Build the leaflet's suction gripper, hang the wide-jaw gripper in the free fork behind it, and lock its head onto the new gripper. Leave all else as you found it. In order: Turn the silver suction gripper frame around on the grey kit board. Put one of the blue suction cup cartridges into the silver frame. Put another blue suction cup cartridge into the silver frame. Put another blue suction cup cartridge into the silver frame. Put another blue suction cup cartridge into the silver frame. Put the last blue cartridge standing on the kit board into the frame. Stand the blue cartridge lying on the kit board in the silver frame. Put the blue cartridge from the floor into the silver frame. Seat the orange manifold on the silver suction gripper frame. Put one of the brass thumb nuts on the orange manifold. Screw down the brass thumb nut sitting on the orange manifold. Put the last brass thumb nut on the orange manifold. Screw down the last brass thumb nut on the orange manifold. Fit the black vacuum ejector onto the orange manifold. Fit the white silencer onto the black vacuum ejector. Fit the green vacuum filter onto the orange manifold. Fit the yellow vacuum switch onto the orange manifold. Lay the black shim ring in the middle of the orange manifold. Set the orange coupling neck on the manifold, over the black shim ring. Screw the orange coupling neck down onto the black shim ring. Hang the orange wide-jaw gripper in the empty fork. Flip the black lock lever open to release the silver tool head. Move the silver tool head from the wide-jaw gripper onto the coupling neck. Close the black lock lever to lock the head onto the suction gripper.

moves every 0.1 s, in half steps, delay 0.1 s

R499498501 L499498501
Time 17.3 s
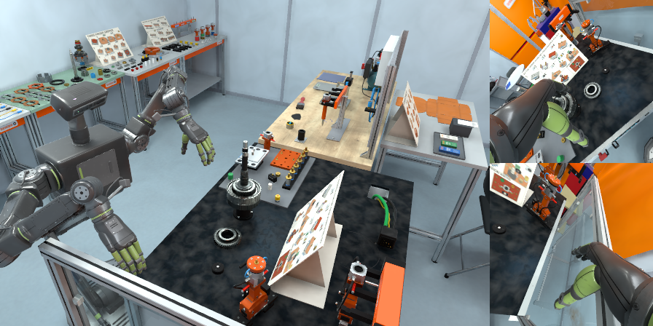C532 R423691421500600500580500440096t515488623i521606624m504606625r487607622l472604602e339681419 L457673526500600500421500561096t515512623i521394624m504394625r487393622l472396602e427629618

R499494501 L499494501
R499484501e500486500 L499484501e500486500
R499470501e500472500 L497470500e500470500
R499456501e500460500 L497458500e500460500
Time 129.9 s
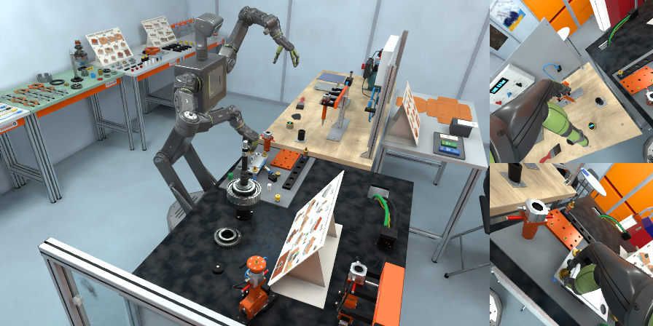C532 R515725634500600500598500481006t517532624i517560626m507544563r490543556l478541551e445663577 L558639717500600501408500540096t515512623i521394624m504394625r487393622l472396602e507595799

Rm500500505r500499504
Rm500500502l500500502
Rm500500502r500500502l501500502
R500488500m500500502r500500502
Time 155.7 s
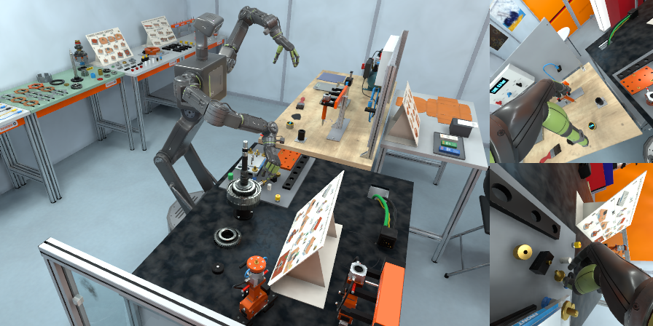C532 R532731584455584469558501418007t515531624i515563625m506544574r490540566l479539560e474656588 L558639717500600501408500540096t515512623i521394624m504394625r487393622l472396602e507595799

R498516510486500520500t500499500e539512534
R499508504493500510500
hold
hold
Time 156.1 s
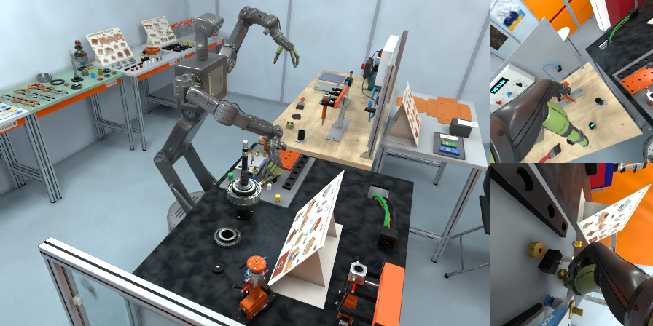C532 R532734586445574461557500418008t515530624i515563625m507544574r490540566l479539560e484659596 L558639717500600501408500540096t515512623i521394624m504394625r487393622l472396602e507595799

R497500500
hold
hold
R497508500
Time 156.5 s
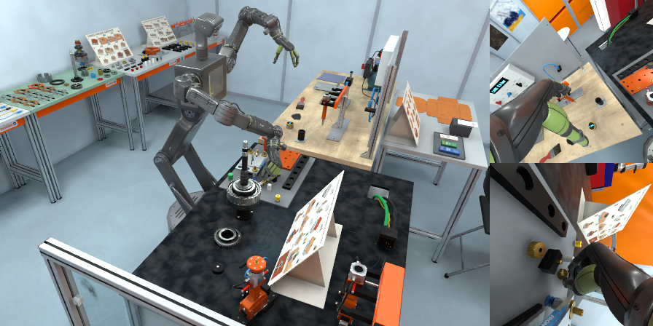C532 R532734585445574461557500418008t515530624i515563625m507544574r490540566l479539560e484659596 L558639717500600501408500540096t515512623i521394624m504394625r487393622l472396602e507595799

R497518500
R497522500499498499500
R497518500
hold
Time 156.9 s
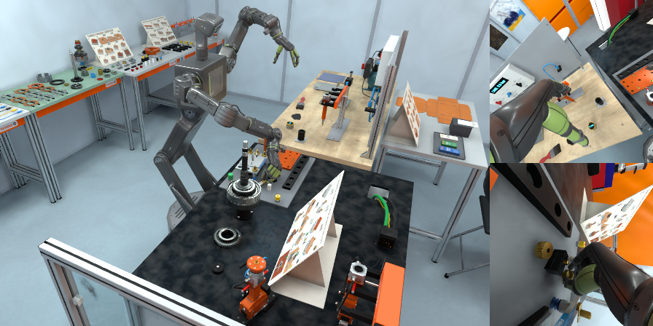C532 R532738585446574461558500419009t515530624i515563625m507544574r490540566l479539560e484661596 L558639717500600501408500540096t515512623i521394624m504394625r487393622l472396602e507595799

hold
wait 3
R499498499t500505500i500496500
hold
Rt500505500i500496500
